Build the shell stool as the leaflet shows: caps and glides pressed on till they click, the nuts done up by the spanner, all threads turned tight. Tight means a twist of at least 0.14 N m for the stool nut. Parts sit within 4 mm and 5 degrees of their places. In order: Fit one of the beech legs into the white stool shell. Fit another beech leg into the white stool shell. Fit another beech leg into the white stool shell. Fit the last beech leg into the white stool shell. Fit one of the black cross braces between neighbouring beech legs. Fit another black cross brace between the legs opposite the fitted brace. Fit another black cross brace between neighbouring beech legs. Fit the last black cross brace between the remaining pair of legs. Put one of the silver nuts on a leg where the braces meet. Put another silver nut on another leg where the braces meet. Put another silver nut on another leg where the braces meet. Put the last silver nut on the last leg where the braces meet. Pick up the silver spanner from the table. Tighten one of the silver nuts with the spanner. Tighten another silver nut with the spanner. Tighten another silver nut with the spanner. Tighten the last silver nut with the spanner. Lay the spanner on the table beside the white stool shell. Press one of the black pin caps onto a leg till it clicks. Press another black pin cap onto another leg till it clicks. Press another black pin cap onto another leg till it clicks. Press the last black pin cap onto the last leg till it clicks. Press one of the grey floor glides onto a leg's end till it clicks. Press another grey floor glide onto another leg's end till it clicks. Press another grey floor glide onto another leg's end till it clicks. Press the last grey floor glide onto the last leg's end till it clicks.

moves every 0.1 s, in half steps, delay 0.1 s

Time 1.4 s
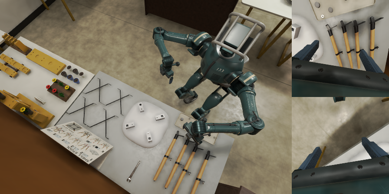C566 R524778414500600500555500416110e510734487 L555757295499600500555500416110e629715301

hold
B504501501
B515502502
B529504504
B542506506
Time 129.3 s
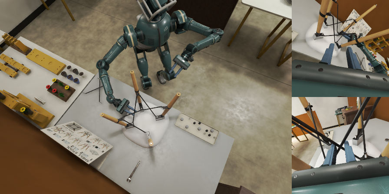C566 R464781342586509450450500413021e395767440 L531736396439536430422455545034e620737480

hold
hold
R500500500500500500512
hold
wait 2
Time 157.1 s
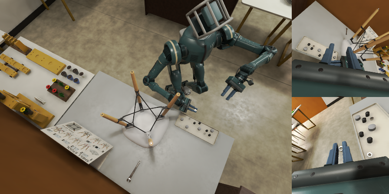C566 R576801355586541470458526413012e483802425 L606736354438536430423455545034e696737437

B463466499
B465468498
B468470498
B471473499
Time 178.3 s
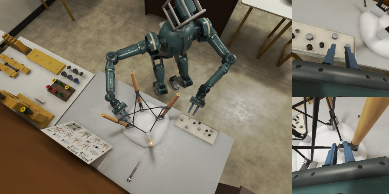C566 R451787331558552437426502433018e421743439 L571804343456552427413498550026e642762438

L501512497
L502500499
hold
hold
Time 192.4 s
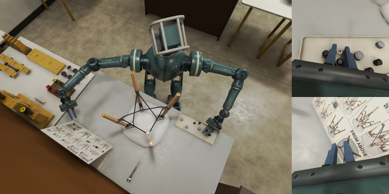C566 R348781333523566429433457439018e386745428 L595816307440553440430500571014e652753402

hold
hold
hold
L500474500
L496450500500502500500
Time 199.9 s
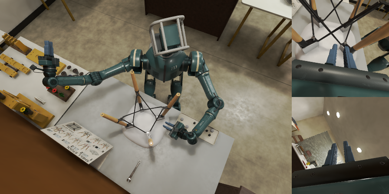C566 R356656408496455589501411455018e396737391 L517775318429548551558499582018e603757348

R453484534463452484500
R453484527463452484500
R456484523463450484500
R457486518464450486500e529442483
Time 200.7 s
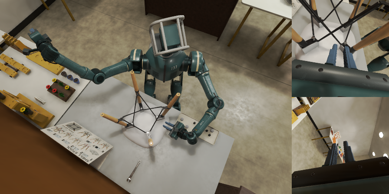C566 R337650417428512568493401510018e410710383 L517775318429548551558499582018e603757348

R475486496465450488500
R481486495466452489500
R485488495469456490500
R490488494474464492500
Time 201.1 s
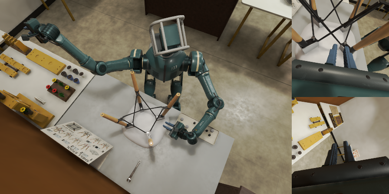C566 R333647416411532533477407530018e417694389 L517775318429548551558498582018e603757348

R494490494481474495500
R497496495490484499500
R499500498
R500500500500500500500
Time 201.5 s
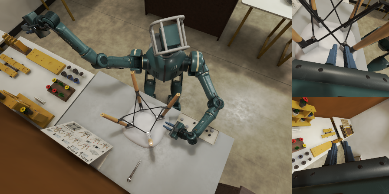C566 R332646416409536518471411535018e419689393 L517775318429548551558499582018e603757348

hold
hold
R500502500 L500502500
R500510500e497512502 L500510500e500512500
R500526500e497528502 L500526500e500528500
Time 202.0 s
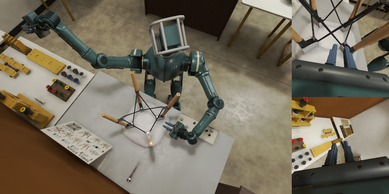C566 R332646416409536518471411535018e419690393 L517775318429548551557499582018e603758348

R498540501e497540499 L500540500e500540500
R499550498e498548492 L500550500e500544500
R500552500e498552489 L500552500e500546500
R500544500e501544497 L500544500e500544500
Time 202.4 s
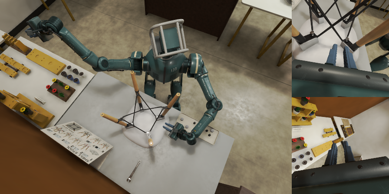C566 R332657415409536518471411535018e419701392 L517786318429548551558498582018e603768348

R500540500e501540502 L500538500e500540500
R501534502e501536506 L500534500e500538500
R500522500e501522513 L500520500e500528500
hold
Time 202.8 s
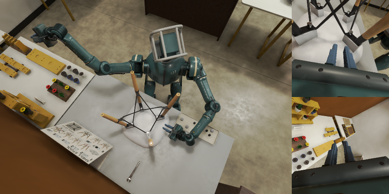C566 R332664415409536518471411535018e419708393 L517793318429548551557498582018e603776348

hold
hold
hold
hold
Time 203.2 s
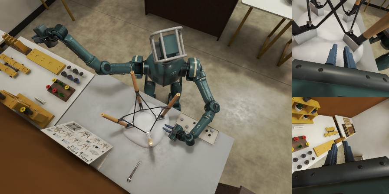C566 R332664416409536518471411535018e419708393 L517793318429548551558499582018e603776348

R500500500 B498502501
B493505503
B486511505
B479517507
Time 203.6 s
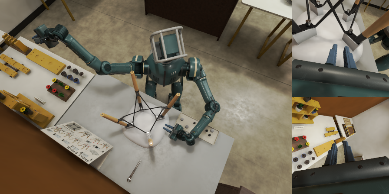C566 R333664416409536518471411534018e422708395 L519793320429548551557498582018e606776351

B472522509
B467525512
B463529514
B459532515
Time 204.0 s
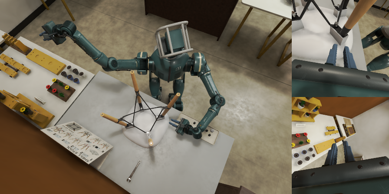C566 R345664422408536515470411534018e435708405 L534793332427548548554498584018e621776367

B456534515
L500500500 B455534516
B455534516
B456534516
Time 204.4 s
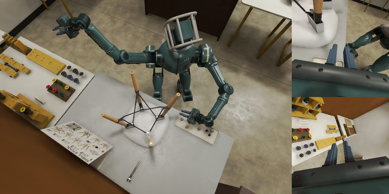C566 R363664432407536510469411532018e454708419 L556793351425548545550499586018e641776390

B459532515
B463529513
B467525511
B473521510
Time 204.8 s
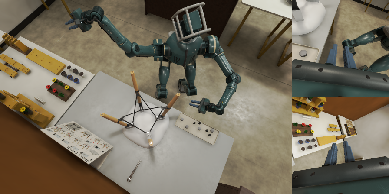C566 R378664442407536506467411531018e469708432 L574793369423548541546499589018e657776411

B479517508
B486511505
B493505502
B500502504
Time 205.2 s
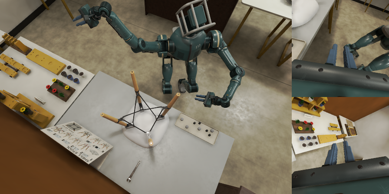C566 R386664447407536504467411530018e475708438 L583793378422548540545499590018e664776420

B506504512
B511508524
B516513536
B520517547
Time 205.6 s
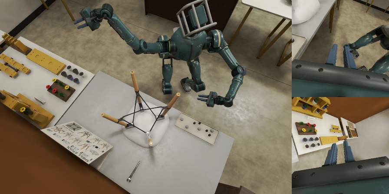C566 R390664434407537499465411528018e483708427 L591793375420549536540499592018e672776422

B523519556
B527522564
B529525569
B531526573
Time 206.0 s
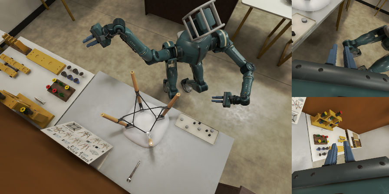C566 R414664393409537483460411522018e508708401 L623793371415549521523499597018e695776432

B532527576
B532527575
B531526574
B529525570
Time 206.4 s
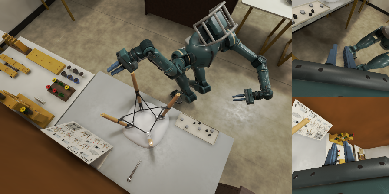C566 R456664347415536462457411512018e544708377 L663793374412548501500499600018e719776450

B527523565
B525520558
B521516549
B516513538
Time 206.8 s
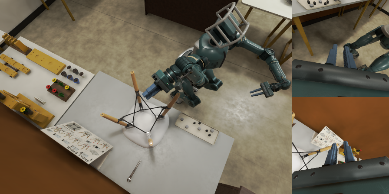C566 R498664317423536447455411503018e576708364 L696793383414548484481499598018e735776468

B512509528
B507505516
hold
B501497501
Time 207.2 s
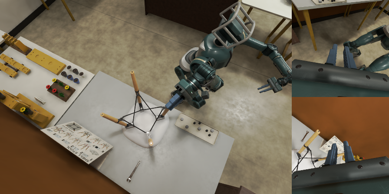C566 R515664308428536441455411500018e587708361 L708794388415548478474498596018e739776474

B502492501
B504488503
B506484505
B508481506
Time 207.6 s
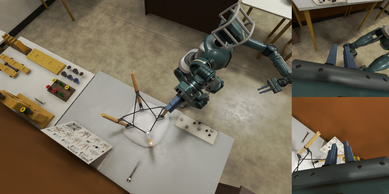C566 R513664304428536441455411500018e585708356 L706793385416548477473499596018e737776470

B509478507
B510474508
B510471509
B511469510
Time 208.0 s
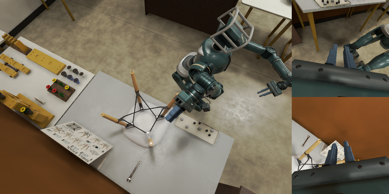C566 R512664291429536439455411499018e583708345 L703793377416548475471499596018e732776462

B512466510
B513464511
B514464511
B514464511
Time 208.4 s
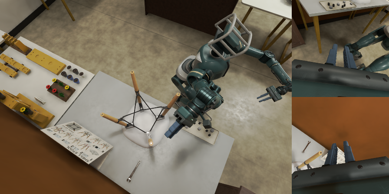C566 R511664273432536437455411497018e580708328 L699793365417548473468499595018e725776451

B513463511
B513463511
B513464511
B513465511
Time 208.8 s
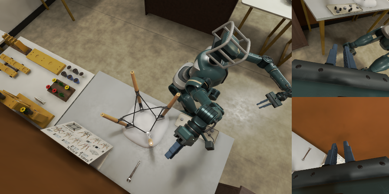C566 R511664254434537435455411496018e578708312 L695793352418548470465499594018e719776439

B512467510
B511469509
B510472508
B510474508
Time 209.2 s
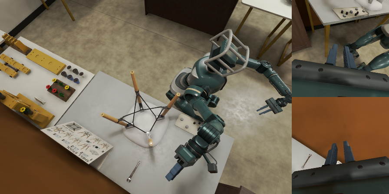C566 R511664237436536433455411494018e576708297 L693793341419548467462499592018e713776428

B508478507
B507482506
B505485504
B504489503
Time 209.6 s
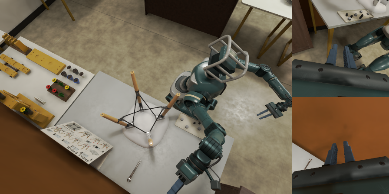C566 R512664226437536431455411494018e576708288 L691793333420548466460499592018e710776421

B502493502
hold
hold
hold
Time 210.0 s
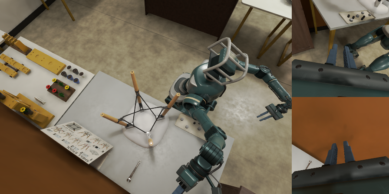C566 R511664223437536431455411493018e575708286 L690793331420548465460498591018e710776420

hold
hold
R488524500500504493510
R475552501501508486500
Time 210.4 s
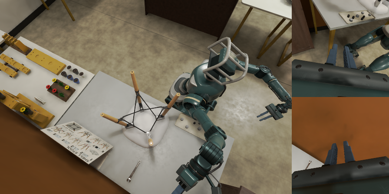C566 R511666223437538432454412494018e576709285 L691793331420548465460499591018e710776420

R462580501501512481500
R455596503500514477500
R452606505501516474500
R452610505500516472500
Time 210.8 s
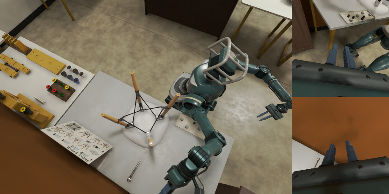C566 R501686224438548438439421499028e577718278 L690793331420548465460499591018e710776420

R453610506500516472500e489550469
R455608505501516474500
R455610505501516474500
R456610507499516475500
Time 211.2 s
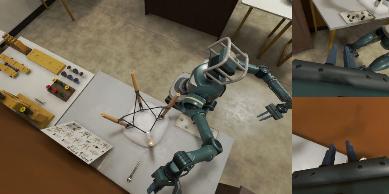C566 R491710225442560445425435508028e575729272 L691793331420548465460499591018e710776420

R456608507499516475500
R457608506501516474500
R460608507499516475500
R460610507499518475500
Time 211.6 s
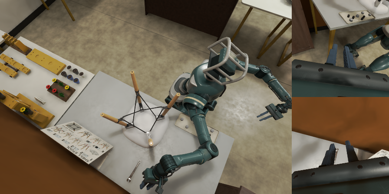C566 R481734227448570451415450518028e571736269 L691793331420548465460499591018e710776420

R460610507499518475500
R458610508499516475500e467530491
R463610508501516474500
R464610509502516476500
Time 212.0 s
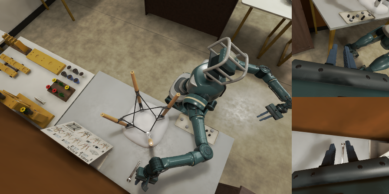C566 R472759229457580458410467530028e565742268 L690793331420548465460499591018e710776420

R466608508500516477500
R464610509499516475500
R464610509499516475500
R467608510500518477500
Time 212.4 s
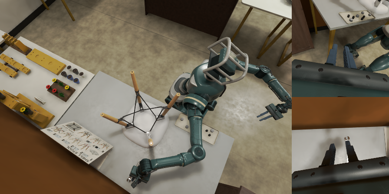C566 R464784231467587462410484541028e555746268 L690793331420548465460499591018e710776420

R470602508500516479500
R473594506500514479500
R479576507500512484500
R483556507500510488500
